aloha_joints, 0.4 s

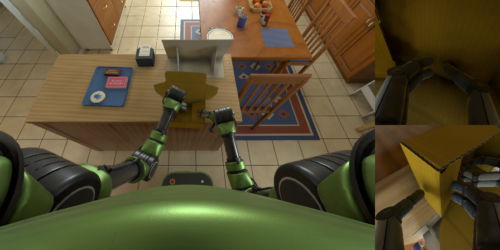R joints -12 -11 117 -11 -86 -58, 490 -100 884, 51 51 -69, 3 79 61, 45, tips 0 -32 146, 12 30 146, -12 31 147. L joints -22 11 92 -22 -98 -67, 547 33 846, 22 -37 -90, 5 93 -37, 14, tips 0 17 145, 12 -14 147, -12 -14 146. Torso joints 653. Base. Head 0 66. Camera 87 -2 1636, 41 0 -91, 0 -100 0
[-0.387, 0.187, 1.607, -0.376, -1.713, -1.177, 0.11, 0.000, 0.017, 0.145, 0.012, -0.014, 0.147, -0.012, -0.014, 0.146, -0.212, -0.188, 2.048, -0.199, -1.509, -1.016, 0.36, 0.000, -0.032, 0.146, 0.012, 0.030, 0.146, -0.012, 0.031, 0.147, 0.653, 0.000, 0.000, 0.000, -0.004, 1.150]

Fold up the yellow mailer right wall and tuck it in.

[-0.382, 0.183, 1.576, -0.367, -1.692, -1.172, 0.31, 0.000, 0.042, 0.150, 0.012, -0.014, 0.147, -0.012, -0.014, 0.147, -0.253, -0.177, 2.018, -0.265, -1.518, -0.995, 0.35, 0.000, -0.032, 0.145, 0.012, 0.027, 0.146, -0.012, 0.031, 0.148, 0.652, 0.000, 0.000, 0.000, -0.004, 1.150]
